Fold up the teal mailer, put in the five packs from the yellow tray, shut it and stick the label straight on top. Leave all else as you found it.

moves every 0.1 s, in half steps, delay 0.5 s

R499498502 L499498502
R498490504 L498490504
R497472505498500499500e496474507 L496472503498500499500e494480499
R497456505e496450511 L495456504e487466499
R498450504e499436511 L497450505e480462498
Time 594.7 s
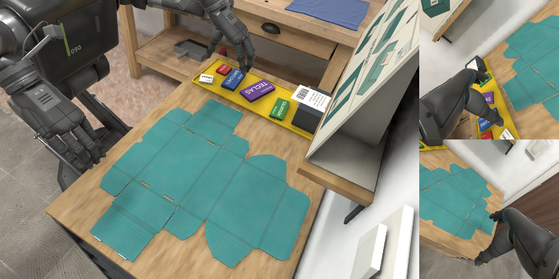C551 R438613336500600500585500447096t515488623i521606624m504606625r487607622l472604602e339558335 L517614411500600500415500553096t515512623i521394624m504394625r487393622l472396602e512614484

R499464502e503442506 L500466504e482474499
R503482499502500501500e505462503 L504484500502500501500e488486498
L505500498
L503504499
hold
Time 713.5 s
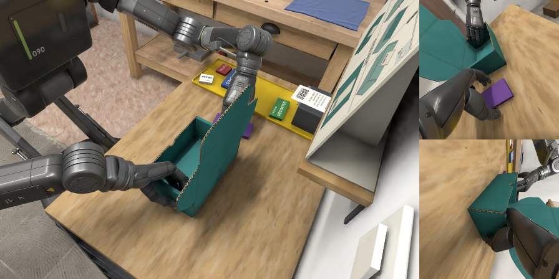C551 R487646321556573461551507586004t512540622i519559625m505559624r488558622l472560609e375610299 L523648387504600496536502593069t515496624i523411626m506411625r490460566l478461559e488627465

Lt500495500i500504500m500505500
Lt500499500m500501500
Lt501492499i500503499m500504499r500500498l501500499
L499504502t501484499i500506499m500506499r500500497l501500497
L498500504t501481498i499507499m500507498
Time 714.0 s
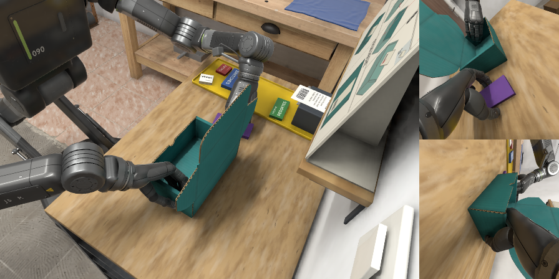C551 R486646321556573461551507586004t512540622i519559625m505559624r488558622l472560609e375610299 L524649386504600496536502593055t515490624i523420626m506421625r490460566l478461559e488627465

L492488507t501479498i499508499m500508499r500500497
L483470511m500509498r500500497l501500498
L473446520i500509499l501499498
L470438522r500500497l500500498
L478456515l500500498
Li499509499r500499497l500500498
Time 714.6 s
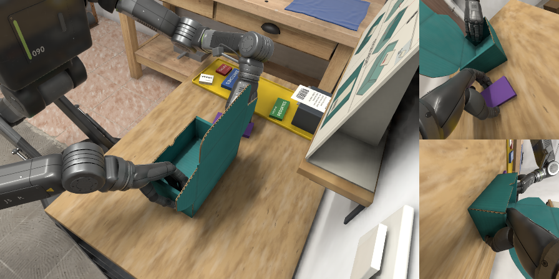C551 R487646321556573461551507586004t512540622i519559625m505559624r488558622l472560609e375610299 L524649386504600496536502593051t515488624i524422625m507422625r490460563l479461557e488627465

hold
hold
L494458483499506502500r500499498l500499498
L487420465500512500500
L476408441500514500500
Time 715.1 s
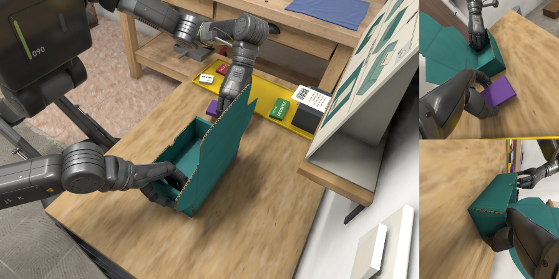C551 R486646321556573461551507586004t512540622i519559625m505559624r488558622l472560609e374610299 L519639390504600496536502593050t515488624i524422625m507422625r490460559l479461554e489626469

L466434429500514500500r499499499l500499499
L458468415500514500500
L450492408500514500500
L447506405500514500500e487478433
L448508407498512499500e487472440
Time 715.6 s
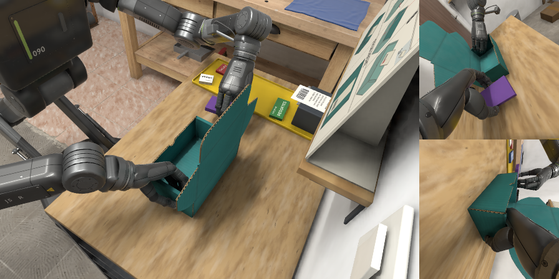C551 R487646321556573461551507586004t512540622i519559625m505559624r488558622l472560609e374610299 L518629385504600495541503591050t515488624i524422625m507422625r490459557l479459551e491618460

L457516421
L463530439498502499500
Rt501518492i501489496 L478552465
L492568486
L498578499
